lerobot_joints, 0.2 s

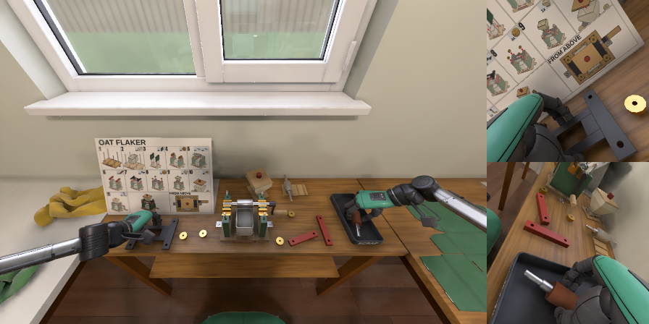R joints 26 65 -35 70 110 -67 -88, 434 -427 26, 0 0 -100, 34 94 0, 28, tips 15 26 124, 24 70 125, 6 70 126, -10 43 56, -22 42 51. L joints 43 85 -83 122 13 -38 79, 378 318 21, 3 -1 -100, -100 0 -3, 49, tips 15 -15 124, 24 -79 126, 6 -79 125, -10 -43 56, -22 -42 51. Torso joints 321. Head 0 38. Camera 110 0 585, 75 0 -66, 0 -100 0
{"right_j1.pos": 25.7, "right_j2.pos": 64.7, "right_j3.pos": -34.7, "right_j4.pos": 70.3, "right_j5.pos": 109.6, "right_j6.pos": -67.4, "right_j7.pos": -88.0, "right_grip.pos": 29, "right_thumb_x.pos": 15.1, "right_thumb_y.pos": 26.4, "right_thumb_z.pos": 124.4, "right_index_x.pos": 24.0, "right_index_y.pos": 69.6, "right_index_z.pos": 125.1, "right_middle_x.pos": 6.4, "right_middle_y.pos": 69.6, "right_middle_z.pos": 125.5, "right_ring_x.pos": -10.4, "right_ring_y.pos": 43.0, "right_ring_z.pos": 55.8, "right_little_x.pos": -21.7, "right_little_y.pos": 41.5, "right_little_z.pos": 51.1, "left_j1.pos": 43.0, "left_j2.pos": 85.0, "left_j3.pos": -83.2, "left_j4.pos": 122.3, "left_j5.pos": 13.1, "left_j6.pos": -38.0, "left_j7.pos": 79.4, "left_grip.pos": 51, "left_thumb_x.pos": 14.5, "left_thumb_y.pos": -15.0, "left_thumb_z.pos": 124.2, "left_index_x.pos": 23.6, "left_index_y.pos": -78.6, "left_index_z.pos": 125.6, "left_middle_x.pos": 6.0, "left_middle_y.pos": -78.6, "left_middle_z.pos": 125.4, "left_ring_x.pos": -9.9, "left_ring_y.pos": -42.8, "left_ring_z.pos": 55.8, "left_little_x.pos": -21.8, "left_little_y.pos": -41.6, "left_little_z.pos": 51.1, "t1.pos": 320.7, "pan.pos": 0.0, "tilt.pos": 38.1}

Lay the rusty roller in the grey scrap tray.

{"right_j1.pos": 25.7, "right_j2.pos": 65.3, "right_j3.pos": -34.4, "right_j4.pos": 71.2, "right_j5.pos": 109.8, "right_j6.pos": -67.7, "right_j7.pos": -87.2, "right_grip.pos": 32, "right_thumb_x.pos": 15.1, "right_thumb_y.pos": 25.4, "right_thumb_z.pos": 124.4, "right_index_x.pos": 24.0, "right_index_y.pos": 72.6, "right_index_z.pos": 125.1, "right_middle_x.pos": 6.5, "right_middle_y.pos": 71.2, "right_middle_z.pos": 125.4, "right_ring_x.pos": -10.6, "right_ring_y.pos": 43.4, "right_ring_z.pos": 55.5, "right_little_x.pos": -21.3, "right_little_y.pos": 41.5, "right_little_z.pos": 51.2, "left_j1.pos": 43.0, "left_j2.pos": 85.0, "left_j3.pos": -83.2, "left_j4.pos": 122.4, "left_j5.pos": 13.1, "left_j6.pos": -38.0, "left_j7.pos": 79.4, "left_grip.pos": 35, "left_thumb_x.pos": 16.4, "left_thumb_y.pos": -38.3, "left_thumb_z.pos": 119.9, "left_index_x.pos": 22.9, "left_index_y.pos": -67.9, "left_index_z.pos": 123.6, "left_middle_x.pos": 5.7, "left_middle_y.pos": -66.6, "left_middle_z.pos": 122.5, "left_ring_x.pos": -10.0, "left_ring_y.pos": -43.1, "left_ring_z.pos": 55.5, "left_little_x.pos": -21.4, "left_little_y.pos": -41.6, "left_little_z.pos": 51.2, "t1.pos": 320.7, "pan.pos": -0.1, "tilt.pos": 38.1}
